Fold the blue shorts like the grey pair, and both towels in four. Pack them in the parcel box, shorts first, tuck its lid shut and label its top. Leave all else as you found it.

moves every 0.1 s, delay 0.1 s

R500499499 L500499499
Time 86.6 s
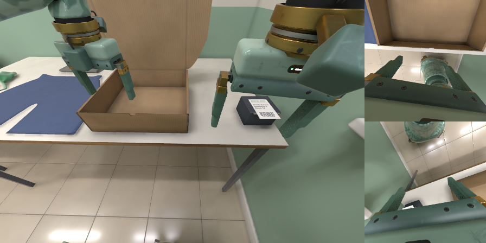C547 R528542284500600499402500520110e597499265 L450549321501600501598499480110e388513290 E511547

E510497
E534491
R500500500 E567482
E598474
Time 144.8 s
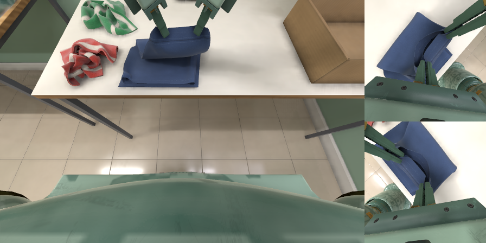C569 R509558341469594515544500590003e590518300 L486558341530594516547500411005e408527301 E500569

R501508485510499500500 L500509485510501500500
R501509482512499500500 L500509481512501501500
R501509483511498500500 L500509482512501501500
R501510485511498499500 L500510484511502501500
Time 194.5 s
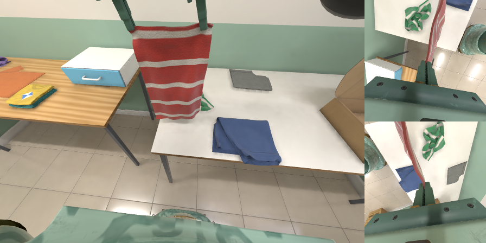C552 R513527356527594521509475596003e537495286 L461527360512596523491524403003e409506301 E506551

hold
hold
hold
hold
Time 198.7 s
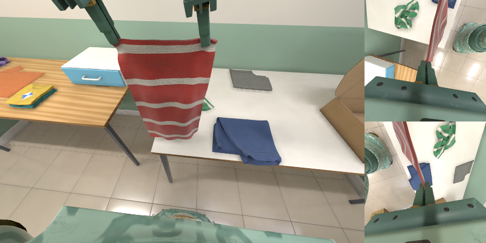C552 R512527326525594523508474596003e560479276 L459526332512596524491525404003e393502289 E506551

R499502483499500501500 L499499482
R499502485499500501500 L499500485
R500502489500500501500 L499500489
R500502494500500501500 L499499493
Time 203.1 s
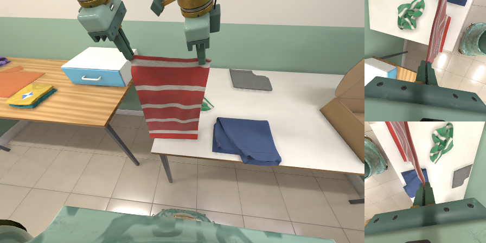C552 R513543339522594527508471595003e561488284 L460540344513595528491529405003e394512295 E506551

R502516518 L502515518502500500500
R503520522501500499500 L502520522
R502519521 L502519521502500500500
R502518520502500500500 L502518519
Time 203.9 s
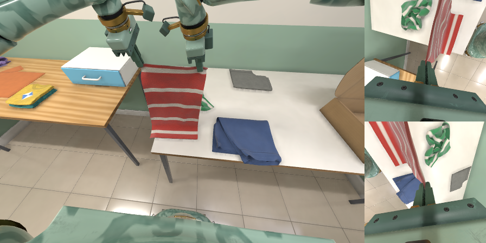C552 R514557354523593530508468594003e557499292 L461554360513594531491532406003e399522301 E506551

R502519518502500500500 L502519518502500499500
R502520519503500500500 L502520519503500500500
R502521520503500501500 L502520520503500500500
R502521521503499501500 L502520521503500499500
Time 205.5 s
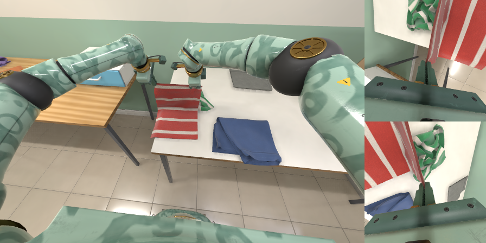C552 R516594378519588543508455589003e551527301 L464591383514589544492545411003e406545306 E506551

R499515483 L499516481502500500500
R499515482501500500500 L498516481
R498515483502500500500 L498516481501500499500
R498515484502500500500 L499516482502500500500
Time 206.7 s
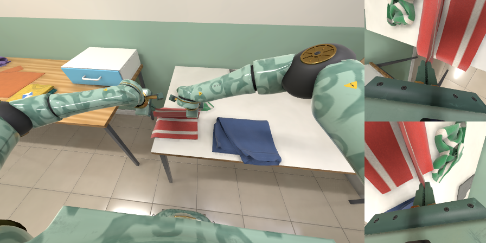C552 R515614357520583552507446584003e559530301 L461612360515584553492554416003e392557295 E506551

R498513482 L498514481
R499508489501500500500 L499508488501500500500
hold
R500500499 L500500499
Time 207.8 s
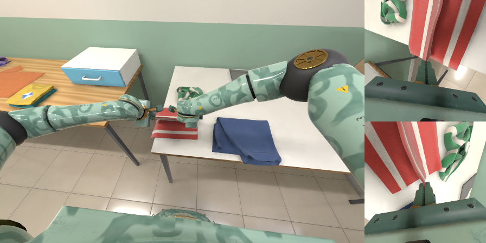C552 R514620350520582554507444582003e559532301 L461618353515582555492556418003e389560292 E506551

R499508489504499501500 L499509487503500499500
R498509487504499501500 L499511485504500500500
R499509487503499501500 L499511486504500500500
R499510487503499501500 L499511487503500500500
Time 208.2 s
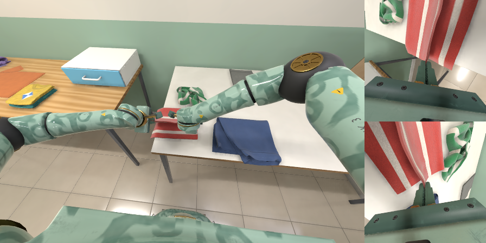C552 R514623346518580558507440580003e558533302 L460622348515580559493560420003e387563289 E506551

R499509489504499501500 L499511488503500499500
R499509490504499501500 L499511489504500499500
R499509490503499501500 L499511489504500500500
R499509491503499500500 L500510490503500500500
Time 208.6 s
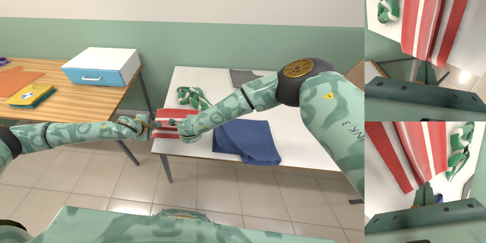C552 R513627341516577562507436577003e558535302 L460627343516576562493564423003e386567286 E506551

R499510491503499500500 L500510491502500500500
R499510492502500500500 L500510492502500500500
R499510493502500500500 L500510492503500499500
R500510493503500500500 L499509493e499503497
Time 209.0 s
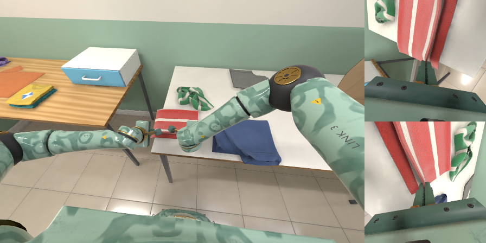C552 R513632338516575565506434575003e556539302 L460632340516574565493567426003e385570283 E506551

R500509494 L499508494502500500500
R500505497 L500505497
R500501499501500499500
hold
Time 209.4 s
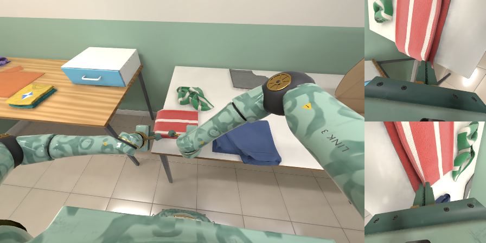C552 R513635336516573566506432573003e554542301 L460635338516573567494568427003e385572282 E506551

R500499499500500500500
hold
hold
R500500500500500500510 L500500499500500500510
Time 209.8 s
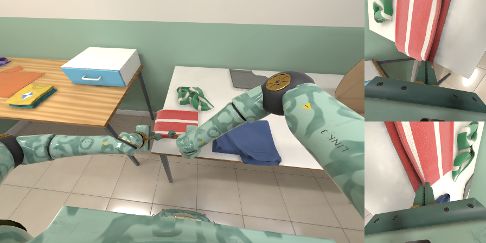C552 R513635336516573567506432573003e553542301 L460635338516573567494568427003e385572282 E506551

R500500500499500500508 L500500499499500500508
R500500499
R500500499499500500503 L500500500499500500503
R500500498499500500500 L499500499
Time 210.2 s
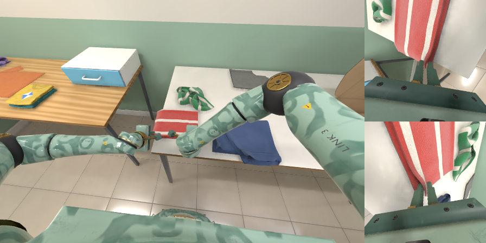C552 R513635336516574566506433574011e554542301 L460635338516574566494567426011e385571282 E506551

R500500498498500500503 L500499498498500500507
R499499494495500501500 L500499494495500501500
R499499489492499502503 L499498491492500501500
R499497484491499503500 L498496488491500501500
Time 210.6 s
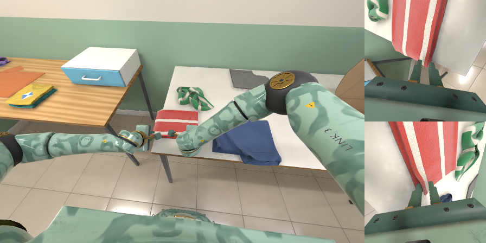C552 R512635334515577561507437578022e555541301 L459635336515577562493563423019e385571282 E506551

R499496482491499503500 L499495486490501501505
R499495484491499503500 L499495487490500501500
R499494488491499503504 L499495490490499501500
R500493493493499502500 L499495495490497498500
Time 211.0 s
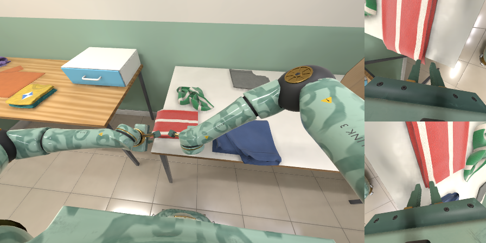C552 R512633327511586550508449585026e560539302 L459633331515586550493551414024e384567283 E506551

R501493497496499502500 L499495498490494495504
R503493499497499502500 L497495500489493495500
R504493500497499502503 L495495500489492495500
R505492500498499502500 L494494502489492494500
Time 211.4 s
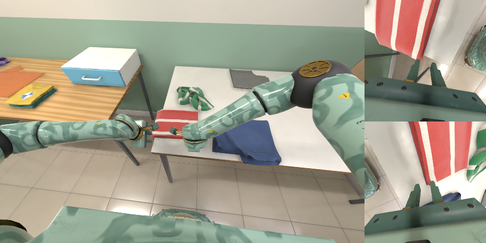C552 R512631325507589545508454589026e565536301 L458631330516591538501539408028e383564285 E506551

R505491499498499502500 L493495503489492494504
R507491500497500502500 L492495504490493495500
R508491500497500502503 L492494505490493495500
R508491500498499502500 L491494506489492495500
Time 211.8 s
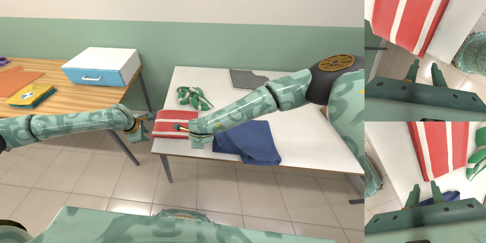C552 R515627326504591542508458590029e571533301 L455629331520594526515523404032e382560284 E506551

R509490500498499502500 L490494506489492494505
R509490500497499502500 L490494507489492494500
R510490500497499502504 L490494508490493494500
R511490501498500502500 L491495508490493495500
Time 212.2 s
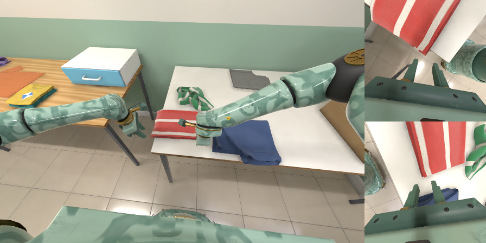C552 R519623326501592539508462592032e578530299 L451627334527596512528505404037e380558284 E506551

R511490500498500502500 L492495507489492495504
R511490500497499502500 L493495507489492494500
R510490500497499502503 L493495508490493494500
R511490500497499502500 L494496509490493495500
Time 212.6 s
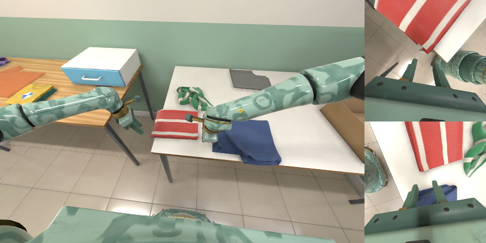C552 R524618326497594534508466594039e585527296 L447624338536593499540484410041e381557285 E506551

R511490500498499502500 L496497508489492495504
R511491501498500502500 L498497507489492495500
R511491501497500502500 L499498507490492495500
R511491500 L500499508491491495500
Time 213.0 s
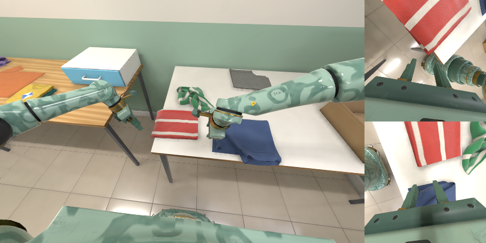C552 R529614326494595531509469595039e592525293 L445623341544589489548466419045e383557288 E506551

R511491500498499502500 L501499509492489496500
R512491500 L502499509493488497500
R513491501499500502500 L502499510493488497500
R513491501498500502500 L502500510493488496500
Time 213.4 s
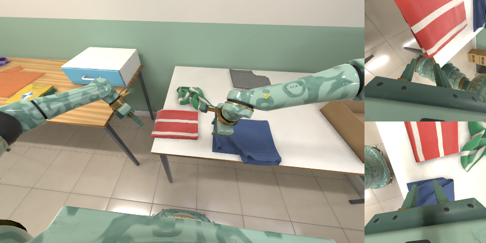C552 R534610327491595529508472596039e598522290 L446623345551585486558454433045e386558290 E506551

R513491501 L501500510493488496500
R513491501499500501500 L501500511493488497500
R514492501498500502500 L502500511493488497500
R515492501498500502500 L502501512493488497500
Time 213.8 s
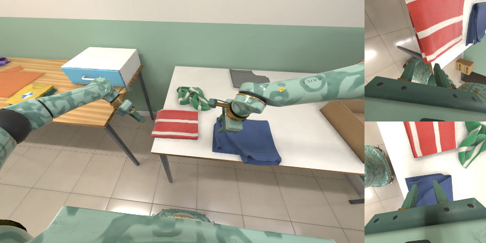C552 R540606327488596526509474596039e604521285 L446623350558580487566444450045e389560292 E506551

R515491501499499502500 L502501512493488497500
R515491501498499501500 L502501512493488497500
R516491501498500501500 L502501513493489496500
R516491502498500502500e510496489 L502502513493489496500
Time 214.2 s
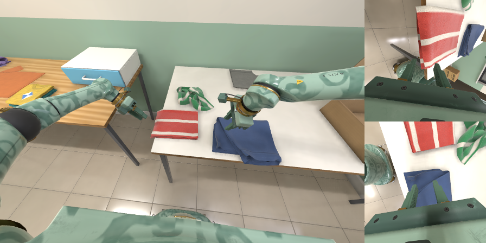C552 R545603328486596524508477597039e609520280 L447624355564576489570437467045e393561295 E506551

R516491502e511495488 L503503513493488497500
R517492501499500501500e510498488 L502503514493488497500e513510504
R516492501499500502500e510499489 L502503513494489497500e514511504
R510495501 L501502508496493498500e508506502
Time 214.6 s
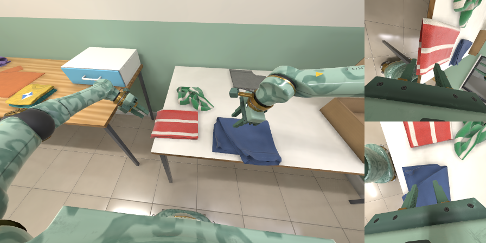C552 R553599329483596522509479597039e614518275 L448625362570571492570429489045e399564297 E506551

Le502502500
hold
hold
hold
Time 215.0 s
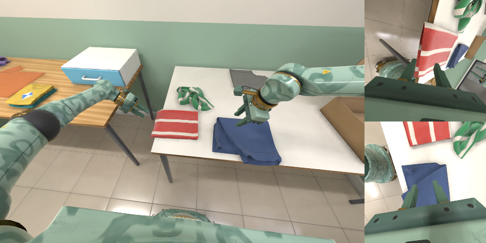C552 R555598329482596522509480597039e616518273 L448625363572570494569428494045e401566298 E506551

L500500498 B501500500
L499500497 B502500500
L498500496 B504499500
L498499494 B506498500
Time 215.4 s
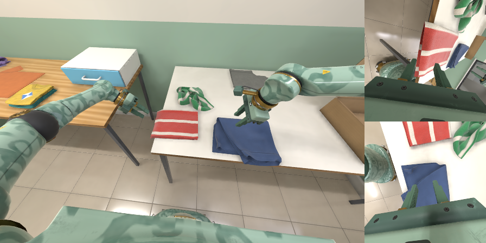C552 R555598329482596522509480597039e616518273 L448626363571570494569428493045e400566298 E506551

L498499493 B507498500
L497499492 B509497501
L496500490 B510497501
L495500489 B511496500
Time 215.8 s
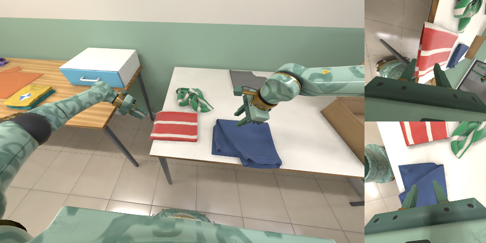C552 R555598329482596522509480597039e616518273 L447625360571570494569428493045e396566295 E506551

L495499488 B512496500
L495499487 B513496501
L494500487 B514495501
L494500486 B515495500
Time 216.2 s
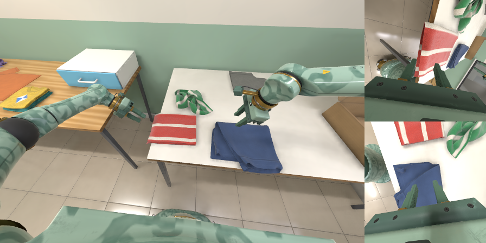C552 R555598329482596522509480597039e616518273 L445625355571570494570429493045e390566291 E506551

L495499486 B516495500
L494499485 B516495501
L494499485 B515495501
L494499485 B515495500
